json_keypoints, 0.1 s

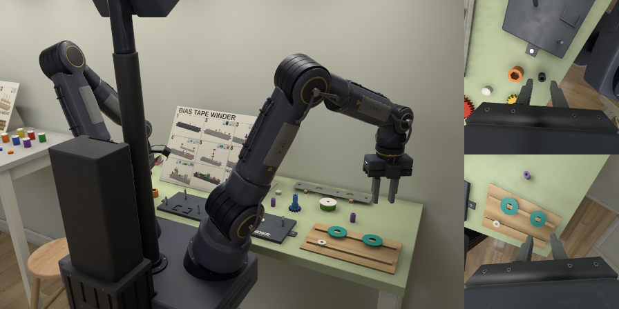R 356 -492 153, 0 0 -100, 50 -87 0, 33. L 260 257 51, 0 0 -100, -94 -35 0, 34. Base. Camera -662 -608 663, 81 46 -37, 48 -87 -2
{"right": {"points": [356.0, -491.8, 273.0, 343.1, -468.8, 153.0, 369.5, -514.4, 153.0]}, "left": {"points": [260.1, 257.5, 171.4, 234.9, 248.1, 51.4, 285.4, 266.7, 51.4]}, "base": [0.0, 0.0, 0.000]}

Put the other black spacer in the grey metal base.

{"right": {"points": [355.9, -491.6, 273.0, 343.0, -468.7, 153.0, 369.5, -514.4, 153.0]}, "left": {"points": [260.8, 257.1, 165.1, 235.6, 247.8, 45.1, 286.1, 266.3, 45.1]}, "base": [0.2, -0.2, 0.000]}
